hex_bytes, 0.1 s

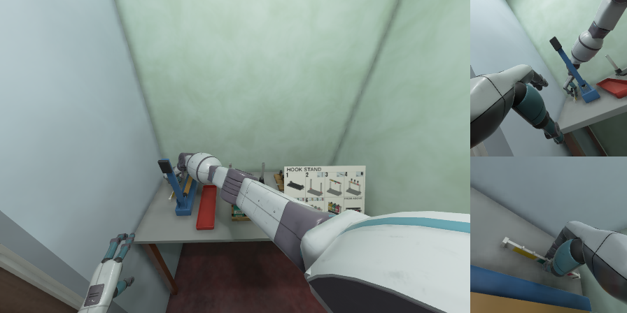R -389 714 759, -2 99 13, -99 -4 14, 0, tips 21 44 154, 25 67 156, 8 54 93. L -368 594 263, -13 64 76, 11 77 -63, 119, tips 21 14 152, 30 -130 154, 6 -130 154. Base. Head -35 33. Camera 742, 0 54 84, 100 0 0

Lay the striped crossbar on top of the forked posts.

7F58037A4800800800FFF7FF85B7DC80D7A57DA8007F37E6800800800800800800000800800800800800800800800800800800800800800
